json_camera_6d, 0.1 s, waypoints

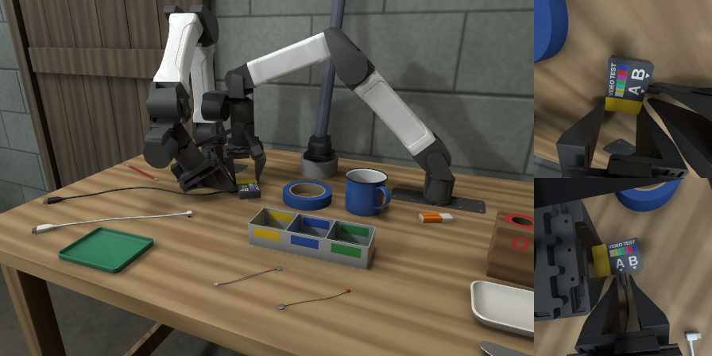R -85 16 921, 48 77 41, 19 37 -91, 21. L -51 12 960, 2 90 44, -99 7 -12, 50. Camera 384, -1 -93 -37
{"right": {"position": [-0.085, 0.016, 0.921], "rotation": [0.857, -0.515, -0.030, 0.189, 0.368, -0.910], "gripper": 0.021}, "left": {"position": [-0.051, 0.012, 0.960], "rotation": [0.139, 0.434, -0.890, -0.990, 0.075, -0.118], "gripper": 0.050}}

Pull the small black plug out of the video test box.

{"right": {"position": [-0.082, 0.024, 0.925], "rotation": [0.855, -0.517, -0.036, 0.189, 0.376, -0.907], "gripper": 0.016}, "left": {"position": [-0.051, 0.011, 0.960], "rotation": [0.149, 0.434, -0.888, -0.989, 0.078, -0.128], "gripper": 0.040}}
